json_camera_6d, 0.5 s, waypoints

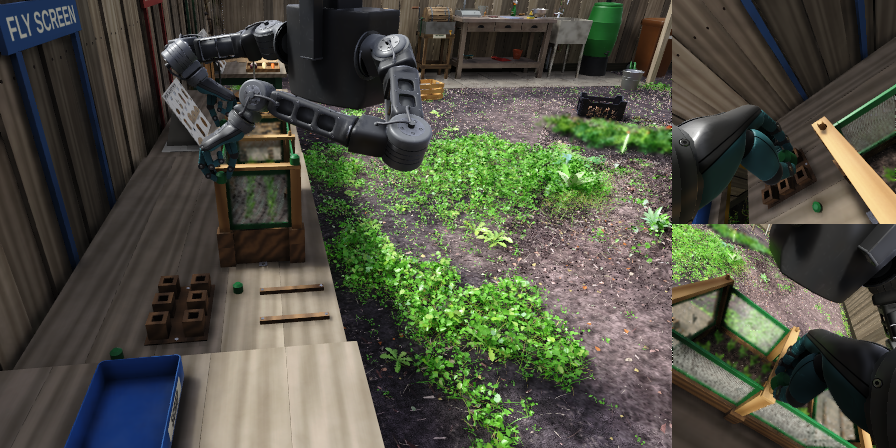R -342 -310 1449, -2 89 46, 99 -5 16, 17, tips 14 30 124, 24 61 125, 7 62 126, -10 44 56. L -287 -124 1183, -2 88 47, 99 -5 13, 16, tips 16 -29 124, 23 -59 125, 6 -61 125, -10 -43 56. Base. Camera 1481, 2 -88 -47
{"right": {"position": [-0.342, -0.310, 1.449], "rotation": [-0.163, -0.462, 0.872, 0.986, -0.055, 0.155], "gripper": 0.017, "thumb": [0.014, 0.030, 0.124], "index": [0.024, 0.061, 0.125], "middle": [0.007, 0.062, 0.126], "ring": [-0.010, 0.044, 0.056]}, "left": {"position": [-0.287, -0.124, 1.183], "rotation": [-0.134, -0.466, 0.875, 0.991, -0.045, 0.128], "gripper": 0.016, "thumb": [0.016, -0.029, 0.124], "index": [0.023, -0.059, 0.125], "middle": [0.006, -0.061, 0.125], "ring": [-0.010, -0.043, 0.056]}, "base": [0.000, 0.000, 0.000]}

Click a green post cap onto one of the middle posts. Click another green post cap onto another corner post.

{"right": {"position": [-0.342, -0.308, 1.449], "rotation": [-0.161, -0.463, 0.872, 0.987, -0.055, 0.154], "gripper": 0.002, "thumb": [0.016, 0.055, 0.115], "index": [0.022, 0.050, 0.121], "middle": [0.006, 0.048, 0.119], "ring": [-0.010, 0.044, 0.056]}, "left": {"position": [-0.302, -0.193, 1.211], "rotation": [-0.132, -0.468, 0.874, 0.991, -0.047, 0.125], "gripper": 0.001, "thumb": [0.016, -0.052, 0.116], "index": [0.021, -0.047, 0.121], "middle": [0.006, -0.048, 0.119], "ring": [-0.010, -0.044, 0.055]}, "base": [0.000, 0.000, 0.000]}
